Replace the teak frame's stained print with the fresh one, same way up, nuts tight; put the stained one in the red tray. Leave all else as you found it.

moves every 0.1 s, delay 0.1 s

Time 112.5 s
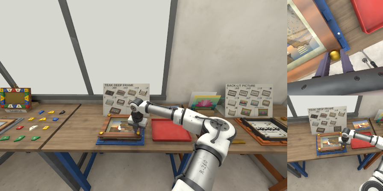C530 R489639360500600500598500480026e561572307

R499500500500437500500e499503501
R499500500500436500500
R499500500500436500500e502505499
R499500500500437500500
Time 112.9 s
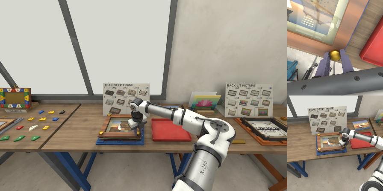C530 R489638360500600500577500564026e562573307

R499500500500437500500e499503501
R499500500500437500500
R499500500500436500500e499503501
R499500500500436500500
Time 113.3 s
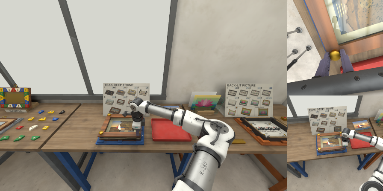C530 R489638360500600500498500600026e562575307

R499500500500436500500e499502501
R499500500500437500500
R499500500500437500500e499502501
R499500500499437500500
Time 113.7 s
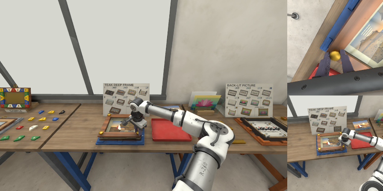C530 R489638360500600500421500561026e562576307

R499500499499436500500e499502501
R499500499500436500500
R499500499500436500500e500500500
R499500500500441500510
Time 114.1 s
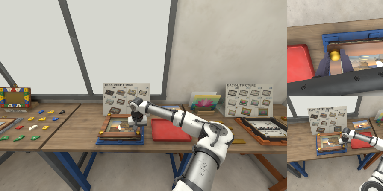C530 R489638360500600500403500476026e562578307

R499500500500462500509
hold
hold
hold
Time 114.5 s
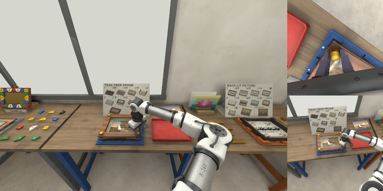C530 R489638360500600500431500428027e562579307

hold
R501500499
hold
hold
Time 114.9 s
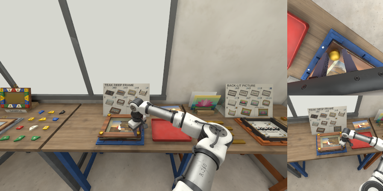C530 R489638360500600500431500428035e562579307

hold
R500500500500524500500e500498500
R500500500500549500500
R500500500500561500500e500497500
R500500500500562500500e501496499
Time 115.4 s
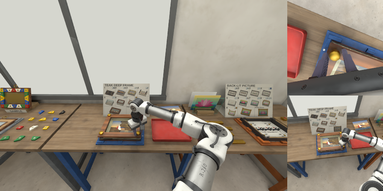C530 R489639360500600500411500454035e562579307

R500500500500563500500e501495499
R500500500500563500500
R500500501500563500500e500497500
R500500501500563500500e498495501
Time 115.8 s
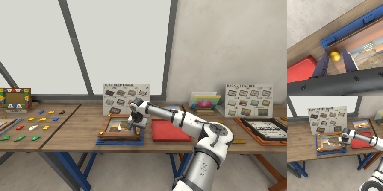C530 R489639360500600500408500540035e562578307

R500500500500563500500
R500500500500563500500e501496499
R500499500500563500500
R500500500500563500500e501494499
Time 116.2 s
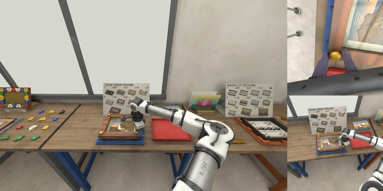C530 R489638360500600500473500596035e562576307

R499501500500563500500
R500500500500563500500e499494500
R500500500500563500500
R500500500500563500500e499494500
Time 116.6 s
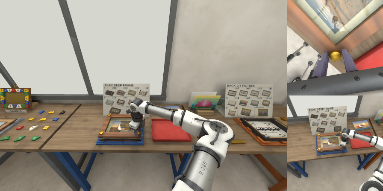C530 R489639360500600500558500581035e562574307

R500499500500563501500
R500499500500563500500e500493499
R500500500500563500500
R500500500500559500486e500492499
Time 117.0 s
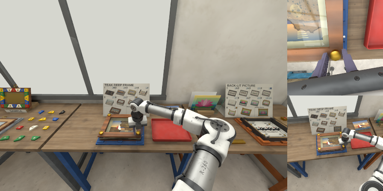C530 R489638360500600500600500506035e561572307

R500501500500539500500
hold
R500500500
hold
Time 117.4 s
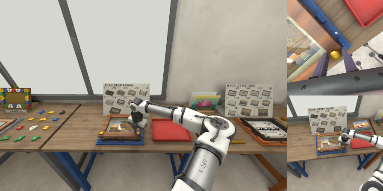C530 R489639360500600500587500451035e561570307

hold
R499499500500496501500
R499499500500475501500
R500499500500453500500e502504499
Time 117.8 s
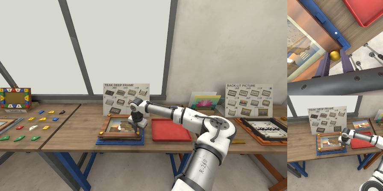C530 R489639360500600500588500453026e561570307

R500499500501440500500
R499499500501437500500e500503500
R499499500500437500500
R499499500500437500500e501504500
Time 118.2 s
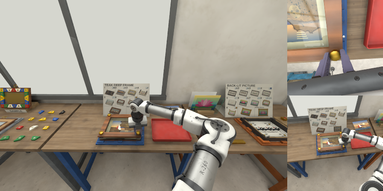C530 R489638360500600500597500526026e562572307

R499499500500437500500
R499499500500437500500e499503501
R499499500500437500500
R499499500500436500500e499503501
